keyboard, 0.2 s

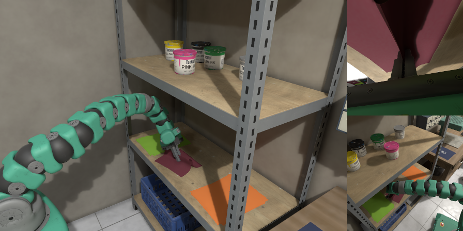R 26 731 1071, 38 88 -29, 72 -9 68, 2. Camera 1317, 0 42 91, 100 0 0

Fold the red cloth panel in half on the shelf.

> d9 r12 s2 i5 q4 l4 z3
